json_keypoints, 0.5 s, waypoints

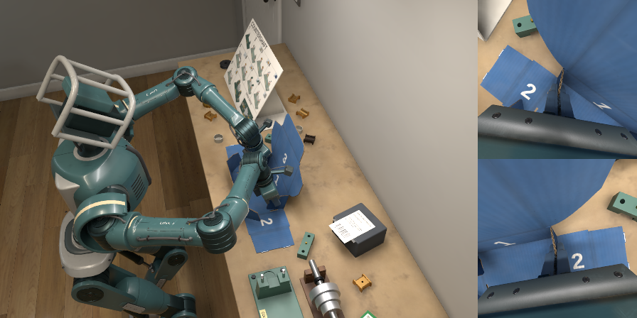R 544 -110 51, 32 0 -95, 0 -100 0, 2. L 552 86 54, 28 23 -93, 39 -91 -11, 2. Base. Camera 281 -1058 1203, 11 71 -69, 97 -22 -7
{"right": {"points": [506.5, -109.8, 164.8, 544.3, -98.5, 51.0, 544.4, -120.7, 50.9]}, "left": {"points": [518.1, 57.8, 165.9, 556.0, 75.8, 52.9, 547.3, 96.1, 55.4]}, "base": [0.0, 0.0, 0.000]}

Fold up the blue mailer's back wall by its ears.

{"right": {"points": [507.6, -110.0, 162.9, 545.0, -100.7, 48.8, 544.9, -121.0, 48.9]}, "left": {"points": [524.5, 45.5, 158.5, 556.9, 73.3, 45.9, 546.7, 90.5, 49.0]}, "base": [0.1, 0.0, 0.000]}
